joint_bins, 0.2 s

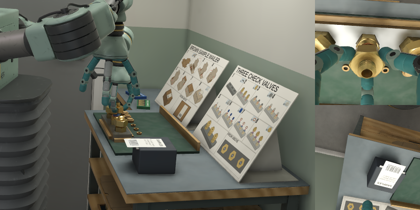R joints 105 35 -81 117 -114 125 131, 403 -135 256, 0 0 -100, 0 100 0, 142, tips 0 -82 147, 71 41 147, -71 41 147. L joints 68 65 -65 122 -138 122 151, 401 330 94, 0 0 -100, -75 66 0, 35, tips 0 25 146, 22 -13 146, -22 -13 146. Torso joints 323. Base. Camera 502 -1452 572, 2 97 -25, 100 0 7

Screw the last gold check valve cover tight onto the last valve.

128 128 128 128 128 128 128 255 128 128 128 128 128 128 128 128 128 125 128 128 128 127 126 129 37 128 128 128 128 128 128 128 128 128 128 128 128 128
